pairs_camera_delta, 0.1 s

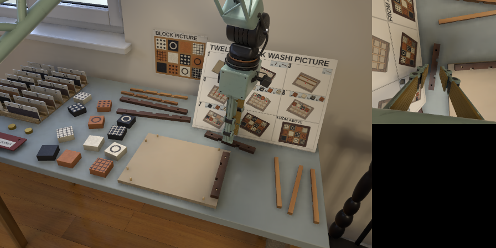R 148 25 904, -3 80 60, -48 52 -70, 39. Camera 614, 3 -80 -60

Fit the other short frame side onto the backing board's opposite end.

position x=+0 y=+14 z=+10 rotation rx=+0.0 ry=-0.4 rz=-0.3
